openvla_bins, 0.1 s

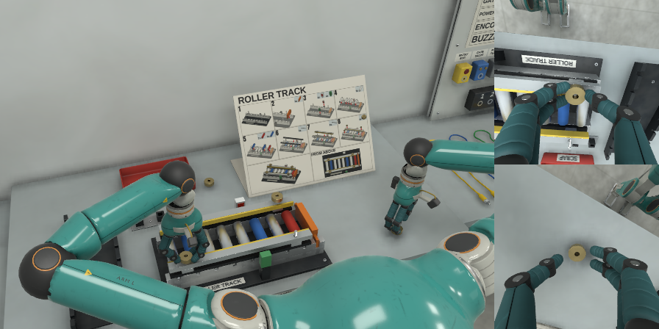R 411 155 1358, -1 78 62, -67 45 -58, 40, tips 0 -29 145, 12 28 146, -12 28 147. L -143 211 1166, -1 78 62, -93 21 -28, 20, tips 0 19 145, 12 -18 146, -12 -19 146. Base. Camera 1003, 0 -78 -62

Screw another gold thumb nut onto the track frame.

128 128 128 128 127 128 81 128 128 128 128 128 128 128 128 128 128 128 128 128 128 128 11 128 128 128 128 128 128 128 128 128 128 128 128
